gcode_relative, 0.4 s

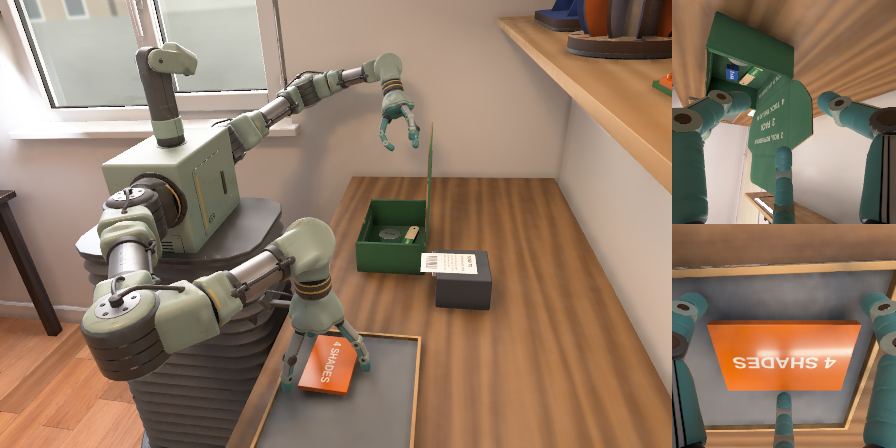R 412 -322 28, 0 0 -100, 55 83 0, 142, tips 0 -80 146, 69 40 146, -69 40 146. L 529 357 211, 25 -59 -77, 59 72 -36, 68, tips 0 42 146, 36 -21 146, -36 -21 146. Base. Camera 596 -934 622, -19 87 -46, 98 18 -7

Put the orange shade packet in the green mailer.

T1 G91 G1 X0.0 Y0.0 Z0.0 A0.0 B0.0 C0.0 S125.3
T1 M100 (thumb) 0.0 7.7 0.1
T1 M100 (index) -8.7 -4.7 0.2
T1 M100 (middle) 9.4 -5.4 0.4
T2 G91 G1 X0.0 Y0.0 Z0.0 A0.0 B0.0 C0.0 S68.2
